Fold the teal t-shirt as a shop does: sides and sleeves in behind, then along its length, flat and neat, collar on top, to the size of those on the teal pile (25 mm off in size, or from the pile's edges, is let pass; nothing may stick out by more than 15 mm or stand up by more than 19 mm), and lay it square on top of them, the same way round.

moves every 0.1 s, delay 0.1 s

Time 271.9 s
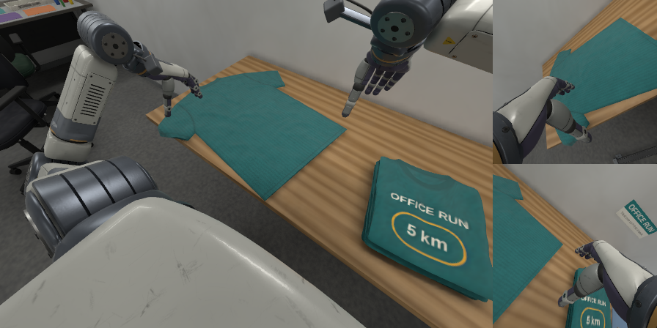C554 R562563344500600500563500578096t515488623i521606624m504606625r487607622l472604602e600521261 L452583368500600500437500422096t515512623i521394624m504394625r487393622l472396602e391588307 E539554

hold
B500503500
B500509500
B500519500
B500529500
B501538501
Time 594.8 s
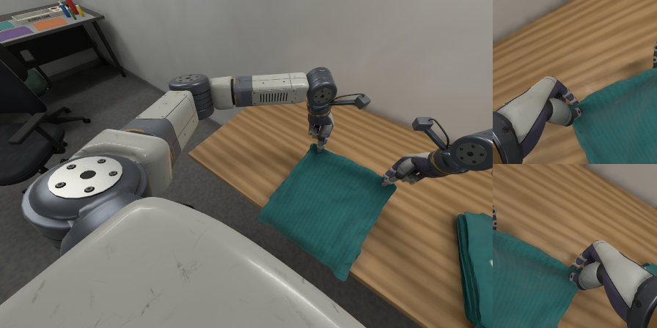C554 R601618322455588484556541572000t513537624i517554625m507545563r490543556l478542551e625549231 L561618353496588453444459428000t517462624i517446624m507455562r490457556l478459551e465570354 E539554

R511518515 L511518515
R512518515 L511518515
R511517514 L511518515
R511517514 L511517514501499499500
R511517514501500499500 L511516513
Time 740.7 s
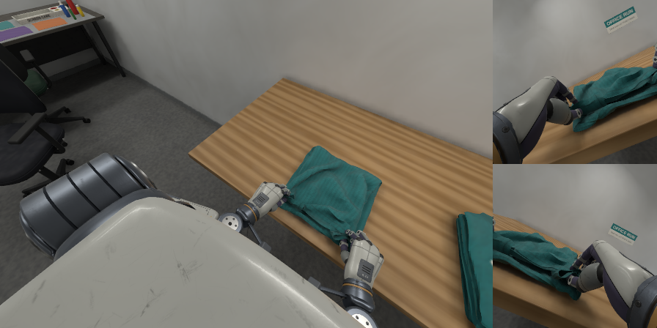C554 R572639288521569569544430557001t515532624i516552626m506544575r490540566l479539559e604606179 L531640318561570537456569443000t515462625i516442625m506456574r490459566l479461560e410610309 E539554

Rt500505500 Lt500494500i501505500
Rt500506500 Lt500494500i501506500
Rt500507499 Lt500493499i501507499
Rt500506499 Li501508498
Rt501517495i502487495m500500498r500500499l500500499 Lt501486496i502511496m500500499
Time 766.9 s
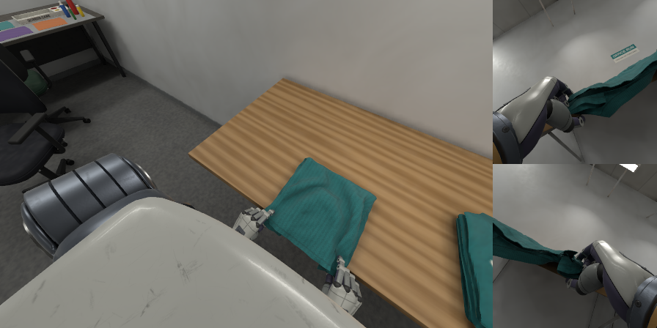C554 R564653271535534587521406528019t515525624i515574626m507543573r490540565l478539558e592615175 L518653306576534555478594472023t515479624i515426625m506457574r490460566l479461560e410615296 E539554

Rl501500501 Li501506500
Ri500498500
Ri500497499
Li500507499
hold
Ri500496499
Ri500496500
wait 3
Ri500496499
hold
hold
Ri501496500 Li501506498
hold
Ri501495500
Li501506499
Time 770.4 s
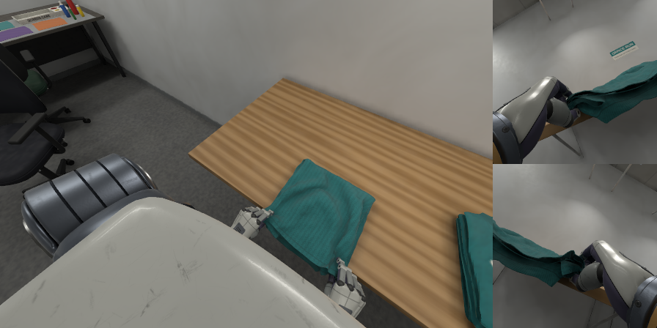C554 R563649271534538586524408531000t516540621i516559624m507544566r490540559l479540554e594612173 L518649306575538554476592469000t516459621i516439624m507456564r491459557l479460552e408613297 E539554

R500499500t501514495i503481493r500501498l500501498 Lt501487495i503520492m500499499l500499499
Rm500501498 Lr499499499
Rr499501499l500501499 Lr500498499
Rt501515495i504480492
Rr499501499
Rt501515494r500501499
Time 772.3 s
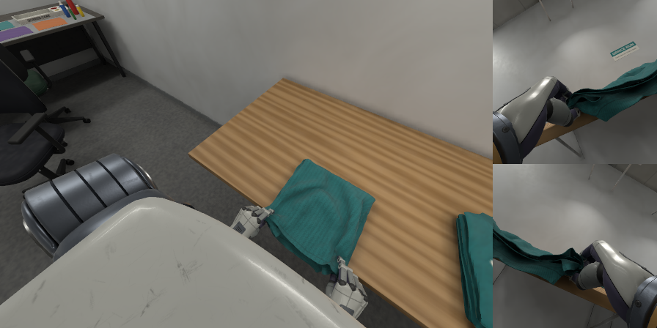C554 R564646271533540585526409533000t517541622i517559625m507545563r490543556l478542551e595611172 L518646306574541553474591467000t516458621i515439624m507455562r490457556l478458551e406612298 E539554

R503489503496500503500 L502489503496500503500
R503489504496500503500e508493500 L502488504496500503500
R503488504496500503500 L503488504496500503500
R504488504496500503500 L504488505496500503500
R504487504495500504500 L504487505495500503500
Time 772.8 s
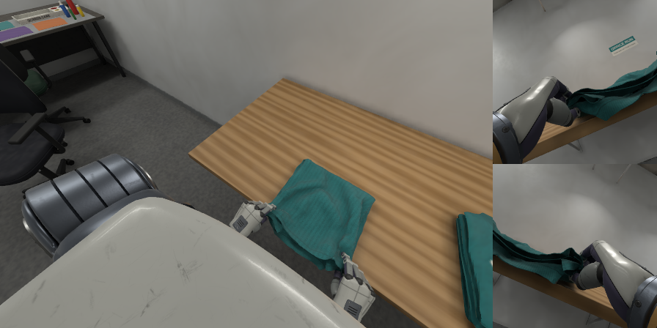C554 R565640273531548582531413539000t517541622i517559625m507545563r490543556l478542551e599607171 L519641308572548550469587461000t516458621i516439624m507455562r490457556l478458551e404609300 E539554

R504487505495500504500 L504486505495500503500
R504487506495500504500 L504487505495500504500
R505487506495500504500 L505487506495500504500
R506487507495500504500 L505487507495500504500
R506486508495500504500 L506487508495500504500
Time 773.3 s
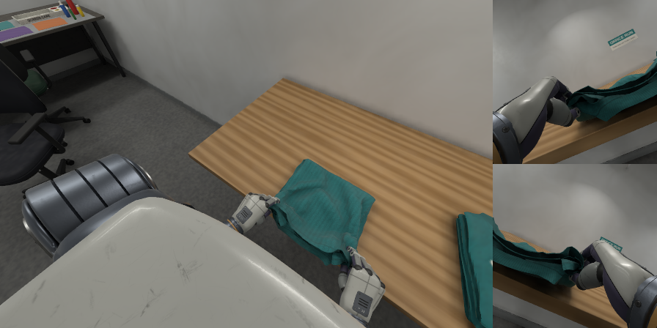C554 R567634275527557577536420547000t517541622i517559625m507545563r490543556l478542551e602604170 L521634311568557545463580453000t516458621i516440624m507455562r490457556l478458551e402606302 E539554

R506487509495500504500 L507487509495500504500
R507487510495500504500 L508486511495500504500
R509487511495500504500 L508486511495500504500
R510486511494500504500 L509487512495500504500
R510486512494500504500 L510487512494500504500
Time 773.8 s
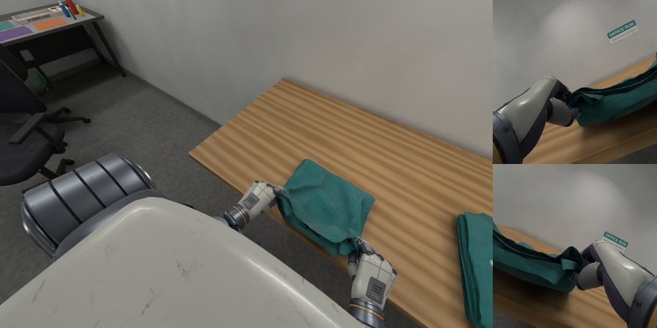C554 R571628280523566571542427554000t517540622i517559625m507545563r490543556l478542551e606601172 L525628316564566540458573446000t516458621i516440624m507455562r490457556l478458551e404605306 E539554

R510486512494500505500 L510486512494500505500
R509487513494500505500 L509486512494500505500
R510486513494500505500e512492513 L509485513494499505500e513499518
R510485512494500505500i502478491 L510485513494499505500
R510484512494500505500 L510485512494500505500t502486495
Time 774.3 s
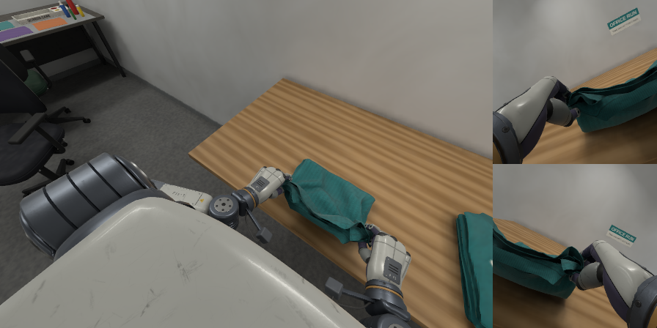C554 R576621286517575564548437561000t518540623i520558625m507545563r490543556l478542551e611597177 L530621322558575533453563439000t516459622i516440624m507455562r490457556l478458551e410605314 E539554

R509485512494500505500t500517493 L510485512493500505500
R510484513493500505500 L510485513493500505500
R510484513493500505500t501518493 L511485514493500505500i504520493
R510484514493500505500 L511485515493500505500
R511484514493500505500 L511483514493500505500t501485493
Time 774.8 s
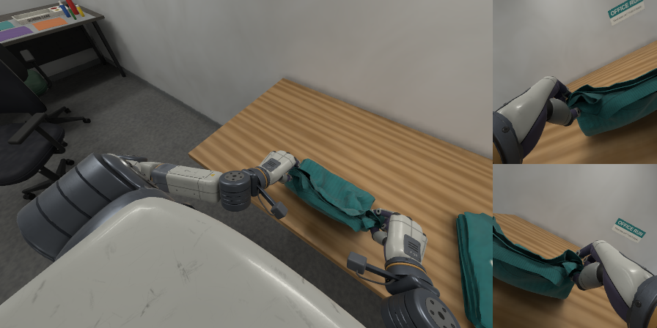C554 R580614292510583555553449568000t513541622i527554625m507545563r490543556l478542551e616593185 L535614328551583523447551432000t517459623i518441625m507455562r490457556l478458551e418604323 E539554

R511484513493500506500 L510483512493500506500t500483493i501520491
R510484512493500506500 L509483512493500506500t500483493i501520491
R509483512493500506500e512484519 L509483512493500506500
R509482511493500505500 L508483511493500506500e522489521
R508482510493500505500 L507483509493500505500
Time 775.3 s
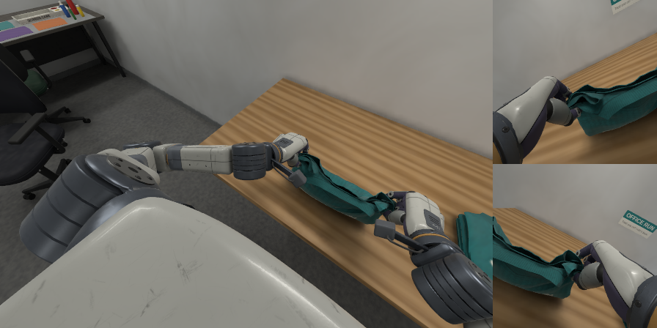C554 R585606298502590544557463573000t512542622i526554625m507545563r490543556l478542551e621586194 L539606334542590512443537427000t517460623i518441625m507455562r490457556l478458551e429601333 E539554

R506482507492500506500 L506482508492500505500
R504482505492500506500 L505482506492500506500
R504481504493500506500 L503481505493500506500
R503481504493500505500 L503481503493500506500
R502480503493500505500 L503479503493500505500
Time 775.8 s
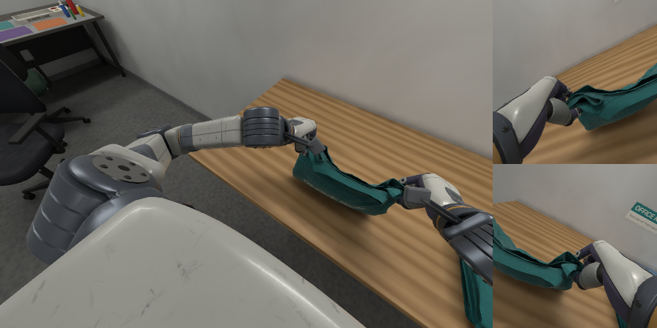C554 R587597301493594533560478577000t512542622i526553625m507545563r490543556l478542551e624580202 L541597336533594501440522423000t517460623i518442625m507455562r490457556l478458551e439596341 E539554

R502480503493500506500 L502479503493500505500
R502479502493500506500t505516493 L502479503493500506500
R501479502493499505500 L501479502493500506500
R501479502493499505500 L501479501493500505500
R501480501493500505500 L501480501494500505500
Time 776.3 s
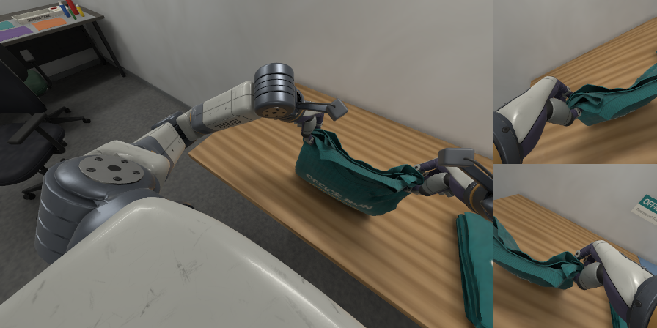C554 R587587302483596521561493579000t511543622i526553624m507545563r490543556l478542551e626574209 L541587337524596489439506421000t517460623i518442625m507455562r490457556l478458551e450590346 E539554

R501481500494500505500 L501481501494500505500e514482511
R500482499495500504500 L500482500494500504500e508475512
R498482498495500504500 L498482498494500504500e504473512
R497482496494500504500 L496482496495500504500e502473511
R496482495495500504500 L496483495495500504500e501473510
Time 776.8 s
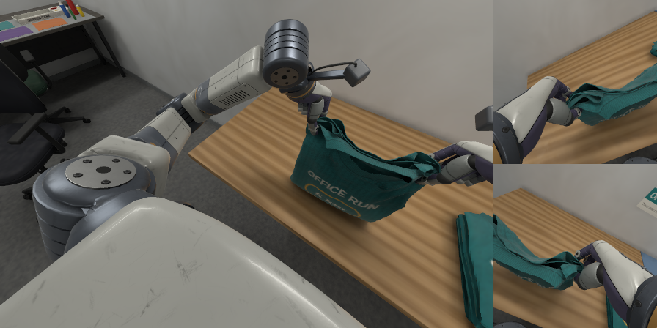C554 R587578300476596511561506579000t511543622i526552624m507545563r490543556l478542551e627568215 L541578336517596480439494421000t517460623i518442625m507455562r490457556l478458551e455579352 E539554

R496483495496500504500 L496483495495500504500e500473509
R496484495496500503500 L496483495496500503500e499473508
R496484495496500503500 L496483495496500503500e498474507
R496484496496500503500e502484505 L496484495497500502500e496474506
R496485496497499502500e503480501 L497485496497500502500e497476504
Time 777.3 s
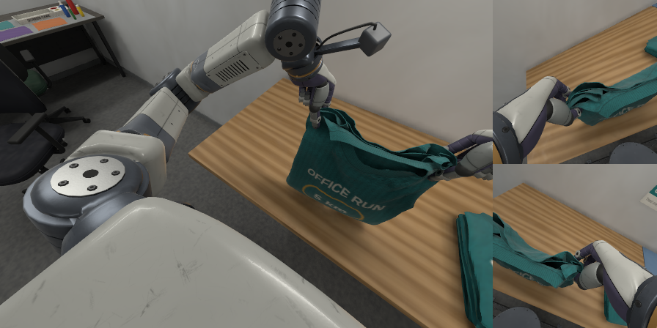C554 R584569298470595505561515578000t510543621i526552624m507545563r490543556l478542551e627562219 L539569333512596473439485422000t517460623i518442625m507455562r490457556l478458551e454565355 E539554

R498485496497499502500e503480499 L497485497497500502500e499480503
R498485496498500502500e502483500 L497485497497501502500e501483502
R498486497498500502500e501484501 L498486497498501502500e502483502
R498487497498500501500e501484500 L498487497498500501500e499485502
R498487498498500501500e501484500 L498487497498500501500e501485501
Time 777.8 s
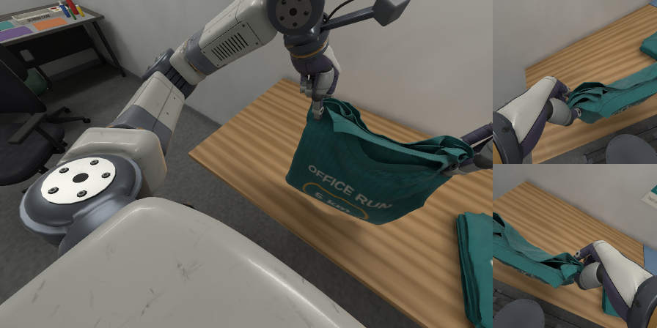C554 R583562296468595501560520578000t510543621i526552624m507545563r490543556l478542551e628553219 L537562331509595469440480423000t517460623i518442625m507455562r490457556l478458551e454556357 E539554

R498488498e501485499 L498488497e498485501
R498488498499500501500e501486498 L498488498499500501500e498486501
R499489498499500501500e500487498 L498489499e498486500
R499490498499500501500e500487497 L498490499499500501500e497488500
R499493498e500490497 L499493499e499489501
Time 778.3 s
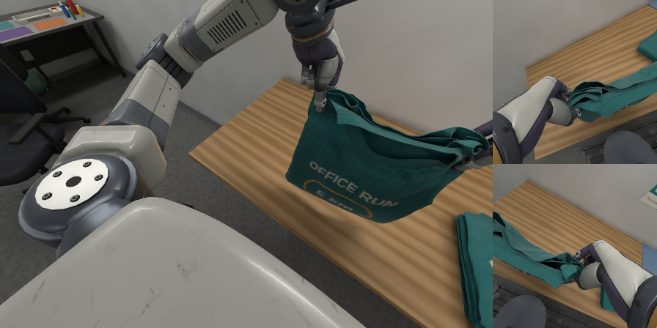C554 R582557295467594499560522577000t510543621i526552624m507545563r490543556l478542551e629546219 L536557330507594467440478423000t517460623i518442625m507455562r490457556l478458551e453549357 E539554

R499496499
hold
L500500500
hold
hold
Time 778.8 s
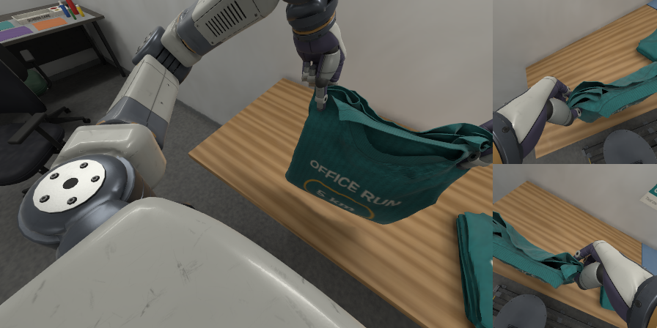C554 R582556295466594499560522577000t510543621i526552624m507545563r490543556l478542551e629545218 L536556330507594467440478423000t517460623i518442625m507455562r490457556l478458551e453548357 E539554

hold
hold
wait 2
B500496501
B500489502
B500481503
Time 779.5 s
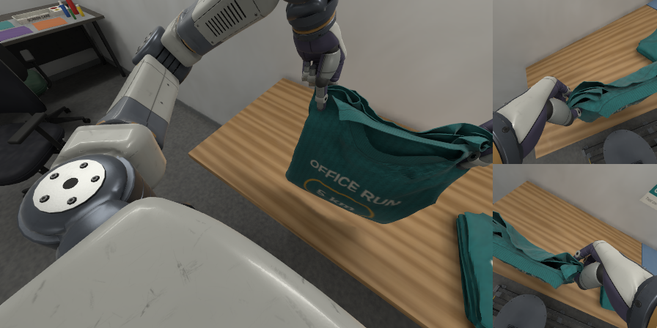C554 R582556295467594499560522577000t510543621i526552624m507545563r490543556l478542551e630545218 L536556330507594467440478423000t517460623i518442625m507455562r490457556l478458551e454548356 E539554

B500474504
B500467505
B500460506
B500454507
B499449509
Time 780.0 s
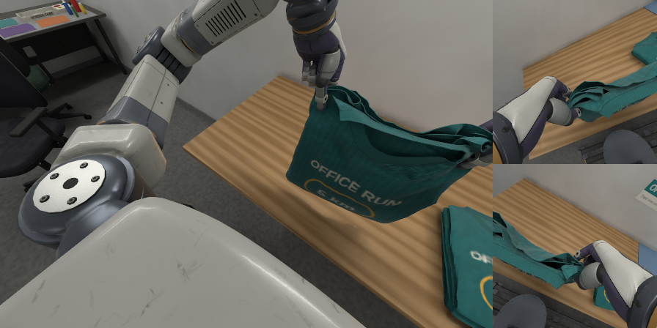C554 R582556295467594499560522577000t510543621i526552624m507545563r490543556l478542551e629545218 L536556330507594467440478423000t517460623i518442625m507455562r490457556l478458551e453548357 E539554

B498444510
B499440510
B498436510
B497433511
R501500499 B497430511
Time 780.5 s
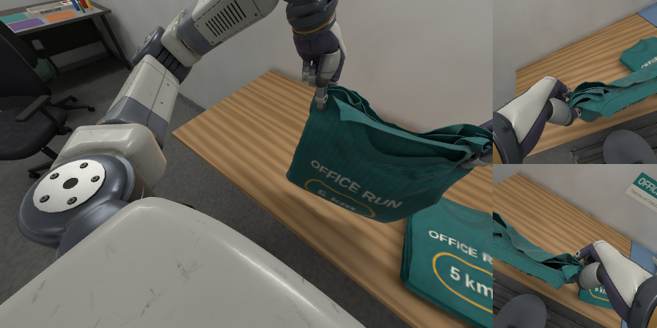C554 R582556295466594499560522577000t510543621i526552624m507545563r490543556l478542551e632545216 L536556330507594467440478423000t517460623i518442625m507455562r490457556l478458551e455548354 E539554

B496428511
B495428512
B495428512
B494429512
B493431511
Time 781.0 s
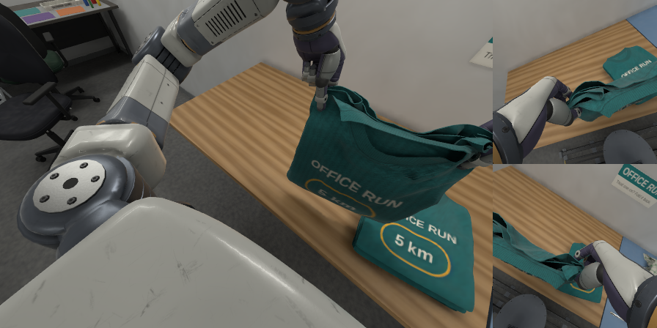C554 R582556295466594499560522577000t510543621i526552624m507545563r490543556l478542551e631545216 L536556330507594467440478423000t517460623i518442625m507455562r490457556l478458551e455548354 E539554

B493433511
B493436510
B493440510
B493444509
B493450508
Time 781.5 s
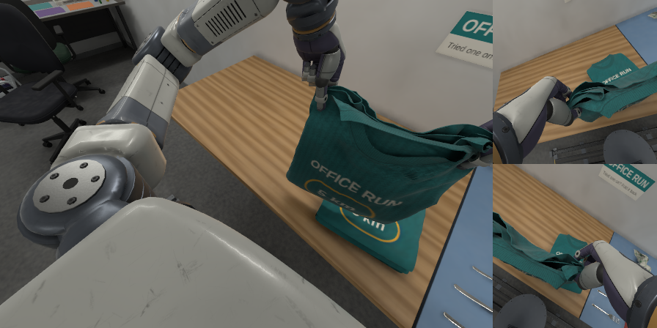C554 R582556295466594499560522577000t510543621i526552624m507545563r490543556l478542551e630545217 L536556330507594467440478423000t517460623i518442625m507455562r490457556l478458551e454548355 E539554

B494455507
B495462507
B495468506
B496474504
B497482503
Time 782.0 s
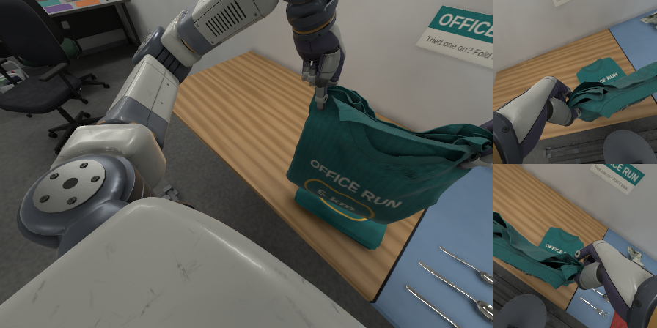C554 R582556295466594499560522577000t510543621i526552624m507545563r490543556l478542551e629545218 L536556330507594467440478423000t516460623i518442625m507455562r490457556l478458551e453548356 E539554

B498489502
hold
hold
hold
hold
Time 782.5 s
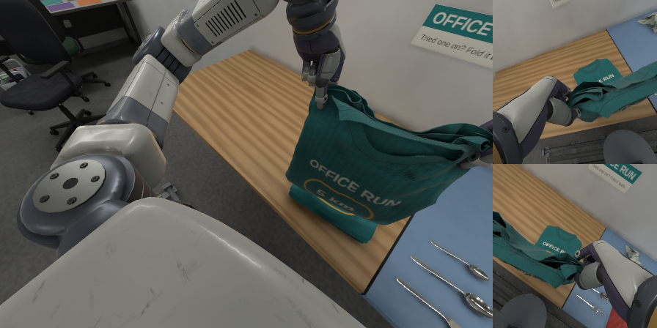C554 R582556295466594499560522577000t510543621i526552624m507545563r490543556l478542551e629545218 L536556330507594467440478423000t516460623i518442625m507455562r490457556l478458551e453548357 E539554

hold
hold
hold
hold
hold
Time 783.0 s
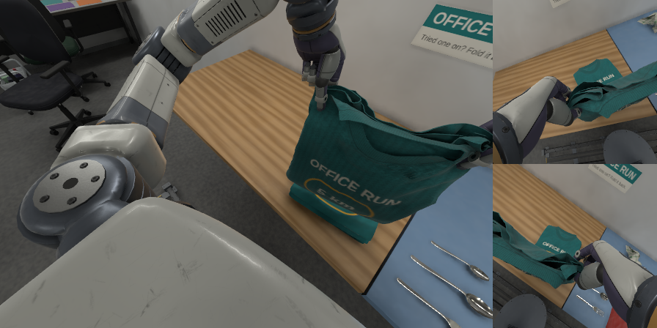C554 R582556295466594499560522577000t510543621i526552624m507545563r490543556l478542551e629545218 L536556330507594467440478423000t516460623i518442625m507455562r490457556l478458551e453548357 E539554

hold
E493500
E471500
E438500
E407499
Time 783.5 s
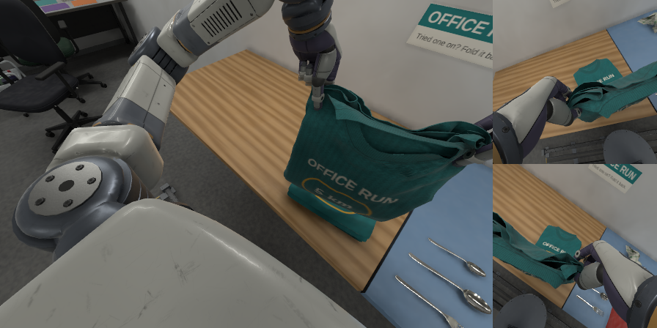C554 R578556300467594497555522581000t510543621i526552624m507545563r490543556l478542551e629545227 L530556332509594467445478420000t516460623i518442625m507455562r490457556l478458551e445548354 E535554

E388499
E387499
E405499
E439500
hold
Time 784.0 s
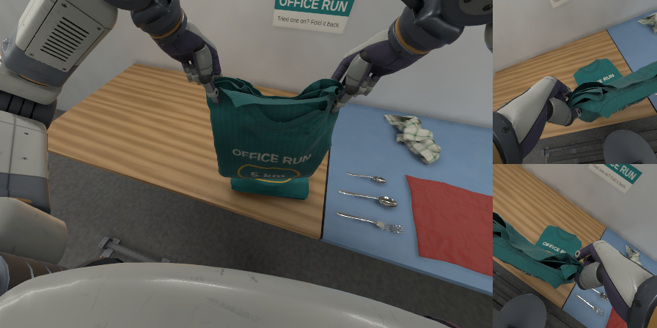C553 R532556331473594480505522597000t510543621i526552624m507545563r490543556l478542551e614545295 L474556334525594477495478403000t516460623i518442625m507455562r490457556l478458551e390548309 E504554

hold
hold
hold
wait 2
R501500497499500500500 L501500498499500500500
R502500495498500500500 L502501496498500500500e498494498
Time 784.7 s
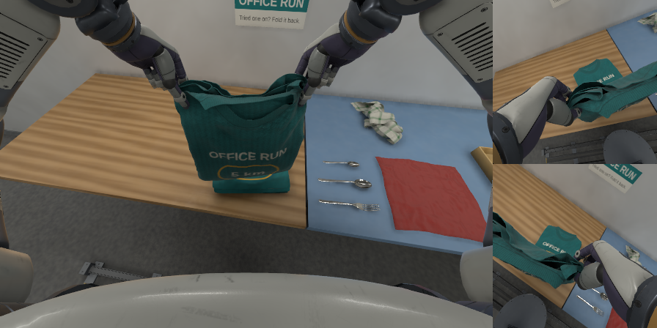C554 R525556333475594478499522597000t510543621i526552624m507545563r490543556l478542551e609545303 L467556332526594479501478403000t516460623i518442625m507455562r490457556l478458551e385548301 E500554

R503500493497501500500 L502501495497501500500e497491497
R504500492497501500500 L502500494497501500500e497491497
R504501491497501500500 L503500493497501500500
R504503491496501500500e507496494 L503503493497501500500
R504503491496501500500e507493493 L504503493496501500500
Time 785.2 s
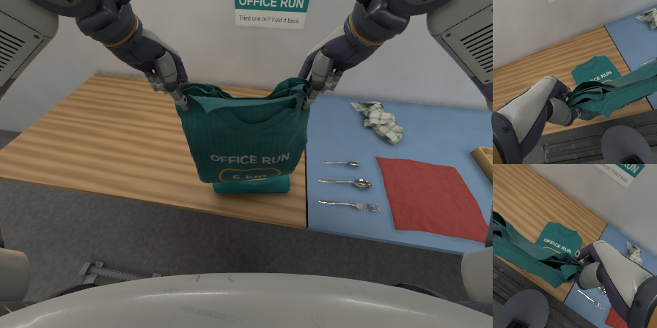C553 R527556329474593474500527596000t510543621i526552624m507545563r490543556l478542551e611545302 L468556329526593474500473404000t516460623i518442625m507455562r490457556l478458551e385545301 E500554

R504503490496501500500e508493492 L504503493496502500500e500495500
R504504490496501500500 L503504493496502500500e499493498
R504503490496502500500 L503504493496501500500e496494497
R504505490496502500500 L503505493496501500500e499497499
R504505491496501500500 L503505494496502500500
